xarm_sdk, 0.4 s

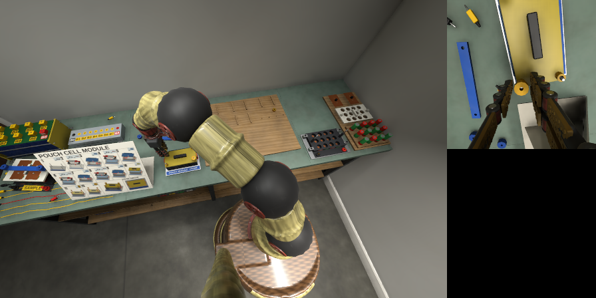R 478 470 101, 0 0 -100, -100 3 0, 31. Camera 40 192 942, 45 -5 -89, -9 -100 1
arm.set_servo_cartesian([478.5, 469.7, 100.6, 180.0, -0.1, -92.0])
arm.set_gripper_position(202)

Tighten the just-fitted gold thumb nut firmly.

arm.set_servo_cartesian([478.5, 469.9, 98.8, 180.0, 0.1, -37.1])
